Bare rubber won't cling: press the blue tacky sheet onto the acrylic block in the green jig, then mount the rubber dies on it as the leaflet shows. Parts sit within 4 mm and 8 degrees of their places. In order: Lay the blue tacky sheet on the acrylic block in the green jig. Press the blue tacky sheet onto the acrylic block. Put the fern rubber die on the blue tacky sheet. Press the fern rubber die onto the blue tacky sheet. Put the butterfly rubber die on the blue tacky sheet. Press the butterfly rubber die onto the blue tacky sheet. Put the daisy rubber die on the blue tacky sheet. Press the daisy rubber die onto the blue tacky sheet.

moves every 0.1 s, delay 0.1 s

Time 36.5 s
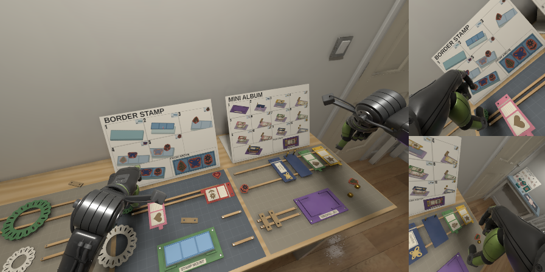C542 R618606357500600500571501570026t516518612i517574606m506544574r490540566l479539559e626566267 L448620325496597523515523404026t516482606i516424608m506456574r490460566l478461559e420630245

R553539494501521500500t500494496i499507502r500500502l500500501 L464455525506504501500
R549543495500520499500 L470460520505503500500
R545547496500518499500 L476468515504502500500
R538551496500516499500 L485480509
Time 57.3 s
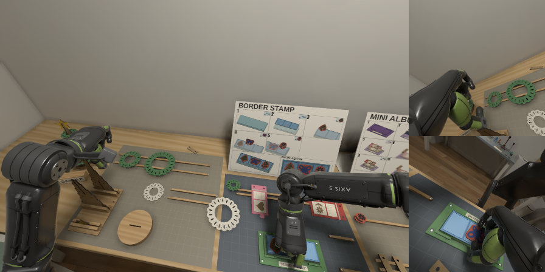C542 R566655294513599499482502402019t516523607i517570608m506545562r490543556l478542551e614569285 L430597339497594534509534406026t516482606i516424608m506456574r490460566l478461559e409620262

R500498499t500496500i500503500
R500496499i500504500
R499493499i500504500m500499504r500498502l500499501
R499491500m500498507r500498506l501498505
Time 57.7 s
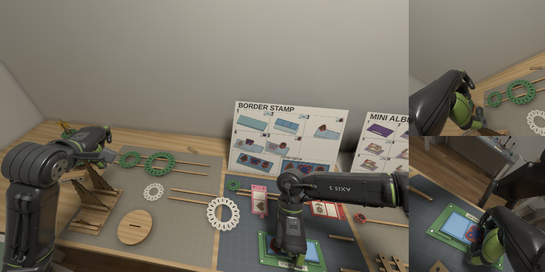C542 R566654294513599500482502402024t516519607i517573608m506545562r490542556l478542551e614569285 L430597339497594534509534406026t516482606i516424608m506456574r490460566l478461559e409620262

R501493507500500504500i499501500m500498508r500500505l500498504
R503497513500500507500m500500506r500500504l501498506
R504502514500500509500m500501505r500500502
R504505512501500508500r500500502l501500504
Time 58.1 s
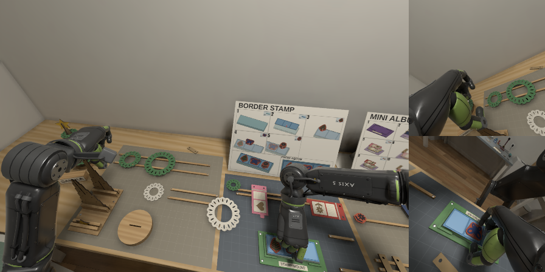C542 R567652298504600499482500402025t516519607i516574608m506543572r490541562l478539557e615568284 L430597339497594534509534406026t516482606i516424608m506456574r490460566l478461559e409620262

R502506507501500505500r500500502l500500502
R500506502m500500501r500500502
R499504499r500500502l500500501
hold
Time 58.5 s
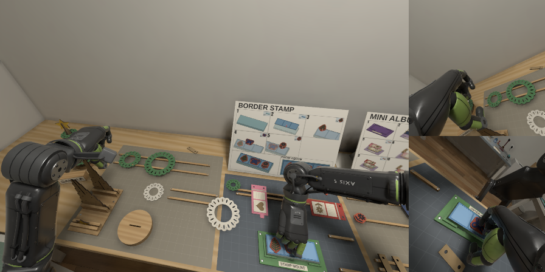C542 R567654300500600500483500402025t516519607i517574606m506544574r490541564l478539559e615569283 L430597339497594534509534406026t516482606i516424608m506456574r490460566l478461559e409620262

Rr500499501
Rr500499501
Ri500501502
R500498500i499501503
R502492500501501500500t500498500i499504503
R512482502500505500500i499505502
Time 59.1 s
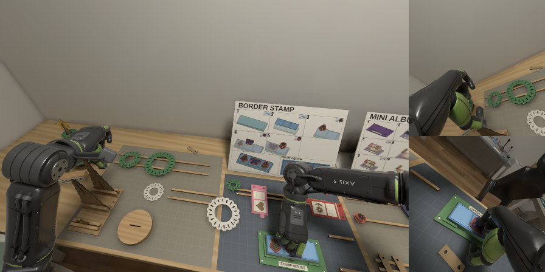C542 R567654300500600500482500402025t516519607i516574608m506544574r490540566l478539560e616569283 L430597339497594534509534406026t516482606i516424608m506456574r490460566l478461559e409620262

R525474505500511499500i500503500
R541477510500522500500i500500499
R553484512500532500500
R556491513500537500500i500499499
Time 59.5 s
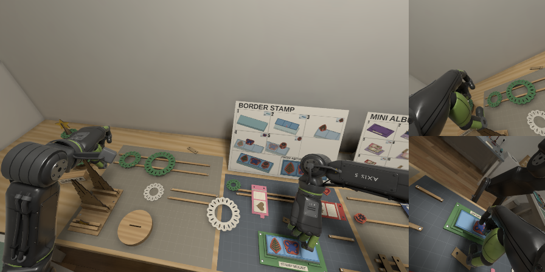C542 R577646303500600500466500406029t516517607i516578609m506544574r490540566l478539560e622565275 L430597339497594534509534406026t516482606i516424608m506456574r490460566l478461559e409620262

R552496512500537499500
R549498512500538499500
R547499511500538499500
R548500511501538499500
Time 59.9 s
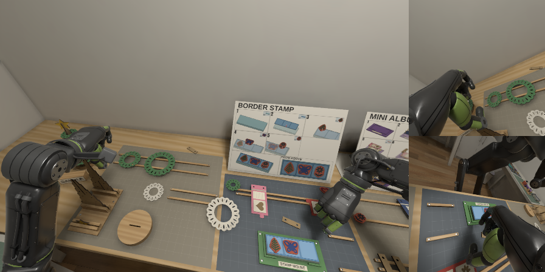C542 R600643309499600499421499439028t516517607i516577608m506544574r490540566l478539560e628563262 L430597339497594534509534406026t516482606i516424608m506456574r490460566l478461559e408620262

R549501512501537499500e504497489
R552505512500536499500
R552508513500534500500
R542514510501526499500
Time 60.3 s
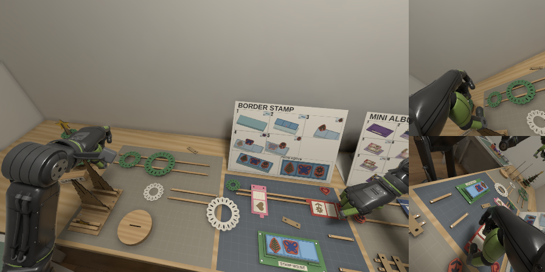C542 R622645314500600499401500490028t516517607i516577608m506544574r490540566l478539560e630562258 L430597339497594534509534406026t516482606i516424608m506456574r490460566l478461559e408620262

R528517507501517499500
R513512503501508499500
hold
R499499499500500499500
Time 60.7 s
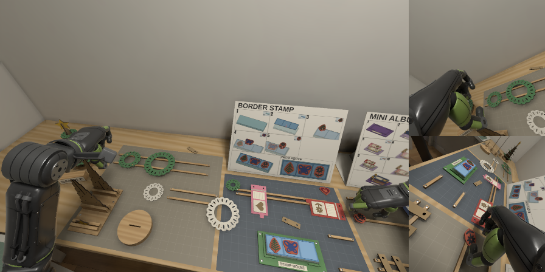C542 R635651317499600500402499518028t516517607i516577608m506544574r490540566l478539560e628567261 L430597339497594534509534406026t516482606i516424608m506456574r490460566l478461559e408620262

hold
hold
hold
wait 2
R498498499
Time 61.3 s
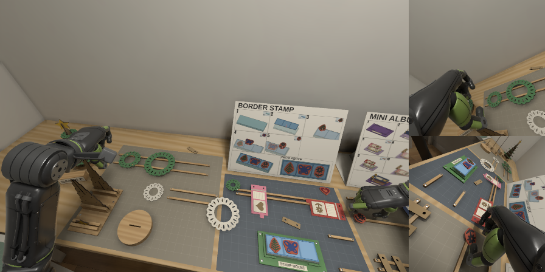C542 R635651317500600500402500518028t516517607i516577608m506544574r490540566l478539560e628567261 L430597339497594534509534406026t516482606i516424608m506456574r490460566l478461559e408620262

hold
hold
hold
R499504500
R500509500
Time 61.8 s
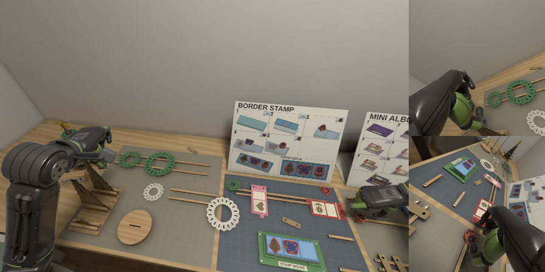C542 R635651317500600500402500518028t516517607i516577608m506544574r490540566l478539560e628567261 L430597339497594534509534406026t516482606i516424608m506456574r490460566l478461559e408620262

R499511500
R499510500
R499509500
R499506500t501506500i501495500
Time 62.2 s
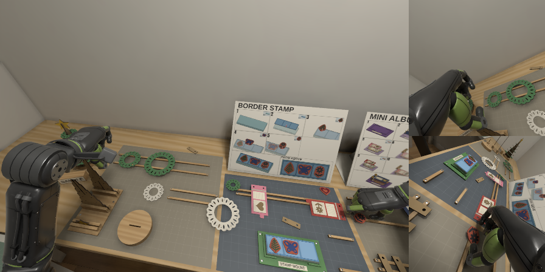C542 R635656318500600500402500518028t516517607i516577608m506544574r490540566l478539560e627570263 L430597339497594534509534406026t516482606i516424608m506456574r490460566l478461559e408620262

R499503499
R499501499i500495500
R499500499i500495500
Rt500501500i501495500
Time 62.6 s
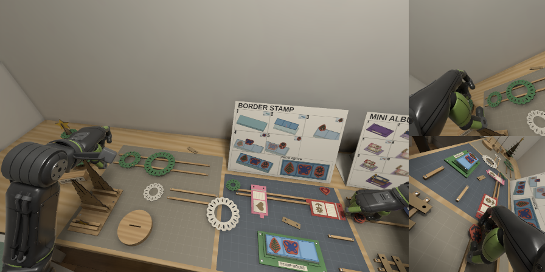C542 R636658318500600500402500518021t517522607i517572608m506544574r490540566l478539560e626571264 L430597339497594534509534406026t516482606i516424608m506456574r490460566l478461559e408620262

Rt499499500i500499500
Rt499500499i500498499m500500499l501500499
Rt499502499i500497498m500500497r500501498l501500498
Rt500504499i501495499r500500497l501500497
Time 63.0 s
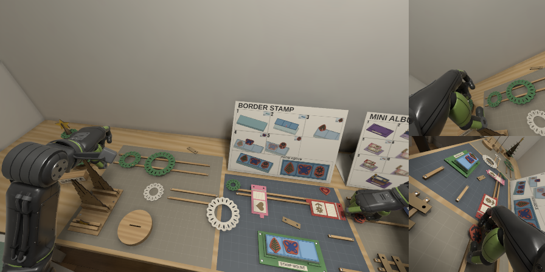C542 R636658318500600500402500518021t517521606i517570608m506544574r490540566l478539560e626571265 L430597339497594534509534406026t516482606i516424608m506456574r490460566l478461559e409620262

R499499499m500500497
R499495499m500500497r500500497l500500498
R497489498m500500497l500501498
R490478495500498500500m500500497r500501498
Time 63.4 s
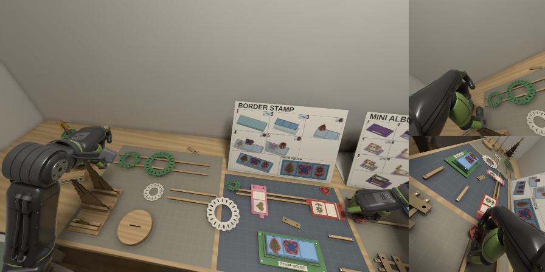C542 R636657318500600500402500518020t517522607i517570608m506544570r490540563l479539557e626571264 L430597339497594534509534406026t516482606i516424608m506456574r490460566l478461559e408620262

R481469491501494501500t500504499i500494498m500500497r500501498l500501498
R464471484501487501500i501494497m500500497r500501497l500501498
R449478477500480500500m500500497l500501498
R441486474499474500500r500501497l500501498
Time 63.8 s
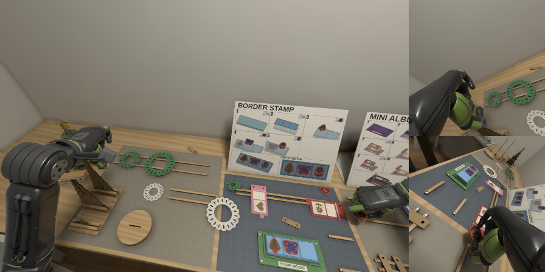C542 R627647314500600501400500508020t517522607i517570608m506544566r490541560l478541554e630563255 L430597339497594534509534406026t516482606i516424608m506456574r490460566l478461559e408620262

R439493474499471501500i501495498m500501498l500501498
R439498473499470501500r500501498
R439501473500471501500l500500499
R440505473500473501500m500501499r500501499e497500515
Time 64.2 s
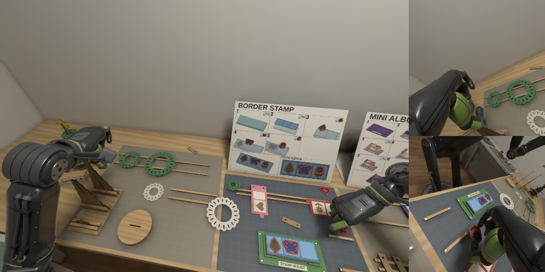C542 R602644304500600500405500468020t517522607i517570608m506544564r490542557l478542552e632561251 L430597339497594534509534406026t516482606i516424608m506456574r490460566l478461559e409620262

R445509475499477500500t501504498e494503522
R459514481499483500500
R473518487500490501500
R487512494500495501500
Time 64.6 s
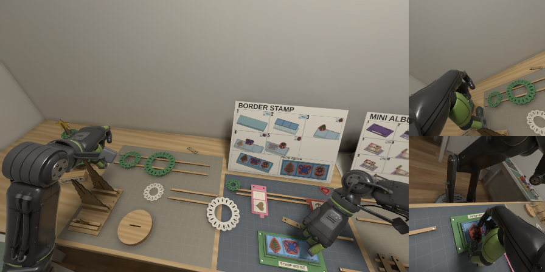C542 R579649293501600500422500437020t518522607i517570608m506545563r490543556l478542551e630563260 L430597339497594534509534406026t516482606i516424608m506456574r490460566l478461559e409620262

R496503497
hold
hold
hold
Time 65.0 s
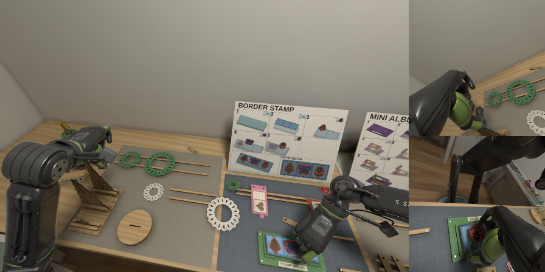C542 R577652292500600500424500435020t518522607i517570608m506545563r490543556l478542551e629564260 L430597339497594534509534406026t516482606i516424608m506456574r490460566l478461559e409620262

hold
R500499500
hold
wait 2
R500503499
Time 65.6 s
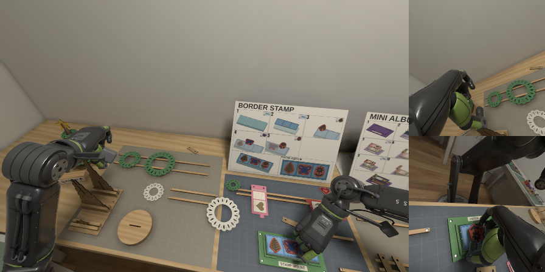C542 R577652293500600500424500435020t518522607i517570608m506545563r490543556l478542551e629564261 L430597339497594534509534406026t516482606i516424608m506456574r490460566l478461559e409620262

R501507500501499500500
R500508500
R500506499t500503499i500496499
Rt500501500i500499500
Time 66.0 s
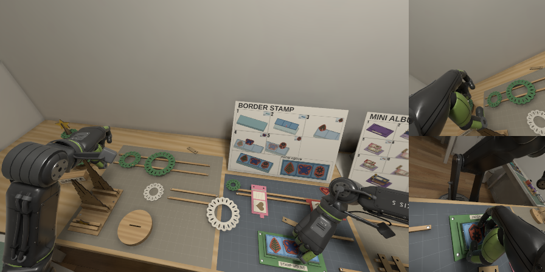C542 R577655293500600500425500434020t518522607i517570608m506545563r490543556l478542551e629565261 L430597339497594534509534406026t516482606i516424608m506456574r490460566l478461559e409620262

Rt500499500i500501500
R500499499t500496500i500503500
R500497499i500504500
R499493499
R500490500t499500500m500499504r500499502l501498502
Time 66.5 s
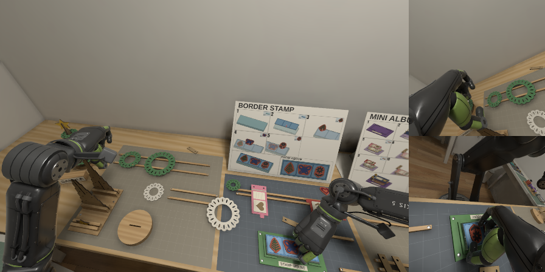C542 R577654293500600500425500434026t518519607i517573608m506545563r490543556l478542551e629565261 L430597339497594534509534406026t516482606i516424608m506456574r490460566l478461559e409620262

R506492503i499501500m500498507r500498506l500499503
R511497507m500498507r500499505l501498506
R512502509m500499507r500499503
R511505507m500500505r500500502l500500503
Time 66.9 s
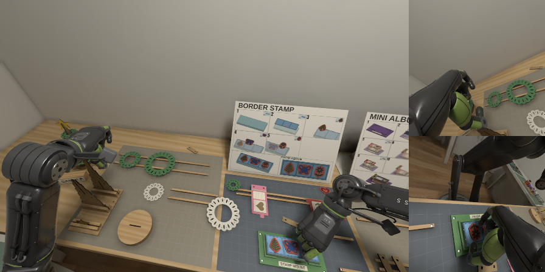C542 R580652295500600501425500434025t517519607i516574608m506543569r490541561l478540554e629564261 L430597339497594534509534406026t516482606i516424608m506456574r490460566l478461559e409620262

R506506503r500500502l500500502
R501506500r500500502l500500502
R500504499r500500502
R500503500500500499500r500500502
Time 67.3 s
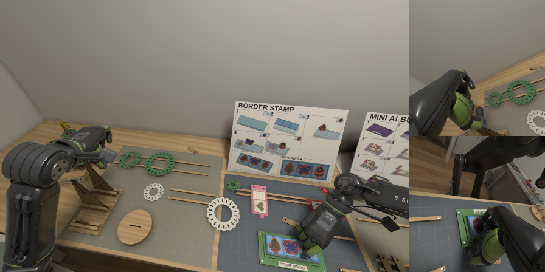C542 R583654296499600500425500434025t517519607i517574606m506543574r490541563l478539558e628565262 L430597339497594534509534406026t516482606i516424608m506456574r490460566l478461559e409620262

hold
Ri500502503r500499501
R501502500r500499501
R501498500i499502503
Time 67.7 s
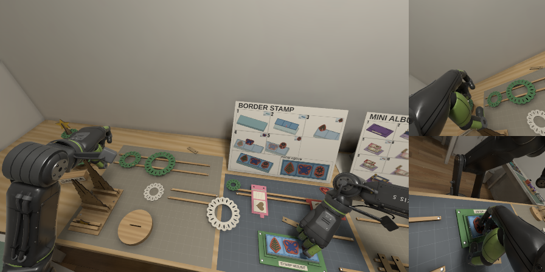C542 R583654297500600500425499434024t517519607i517574606m506543574r490541565l478539559e628565262 L430597339497594534509534406026t516482606i516424608m506456574r490460566l478461559e409620262

R502491500t499495502i498509506
R505478504t499490510i498515514
R510464508t498489512i499510512
R514452512t499493509i500505507
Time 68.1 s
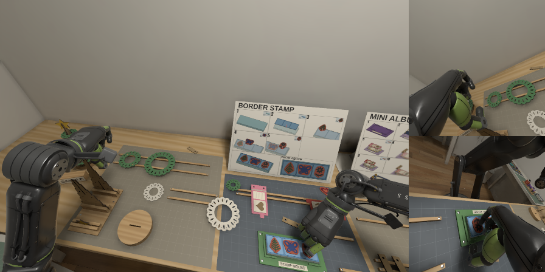C542 R584650297500600500425500434033t516515610i515583614m506543574r490540566l478539559e629564260 L430597339497594534509534406026t516482606i516424608m506456574r490460566l478461559e409620262

R516448514t498497504
R515453514t499500501i500499500
R512464511t500499501
R506480506
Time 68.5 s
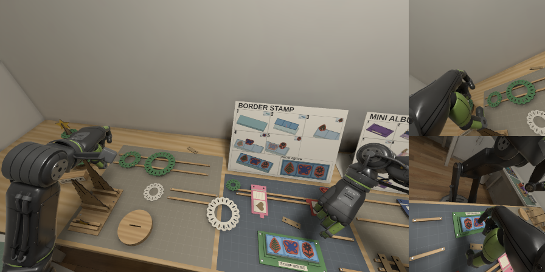C542 R591630303500600501425500434043t514508619i515588621m506543574r490540566l478539559e631559257 L430597339497594534509534406026t516482606i516424608m506456574r490460566l478461559e409620262

hold
hold
hold
hold
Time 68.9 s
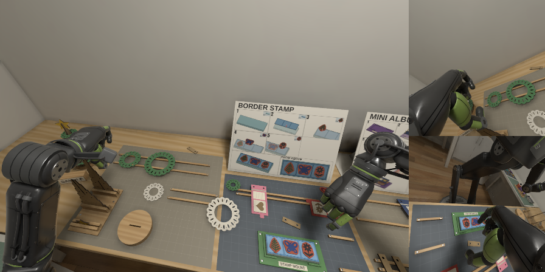C542 R592625305500600500425500434043t514507620i515587621m506543574r490540566l478539559e631558256 L430597339497594534509534406026t516482606i516424608m506456574r490460566l478461559e409620262

hold
hold
hold
hold
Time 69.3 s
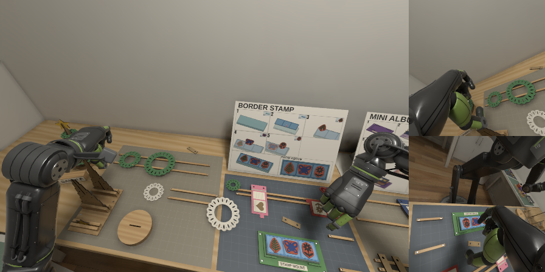C542 R592625305500600500425500434043t515507620i515587621m506543574r490540566l478539559e631558257 L430597339497594534509534406026t516482606i516424608m506456574r490460566l478461559e409620262

hold
hold
hold
hold
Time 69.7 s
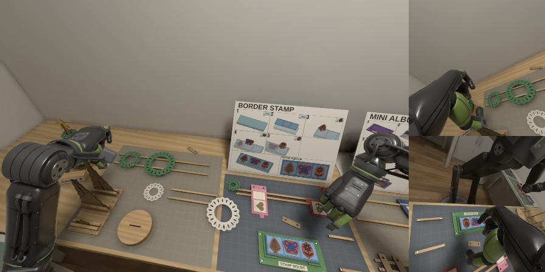C542 R592625305500600500425500434043t515507620i515587621m506543574r490540566l478539559e631558257 L430597339497594534509534406026t516482606i516424608m506456574r490460566l478461559e409620262

done
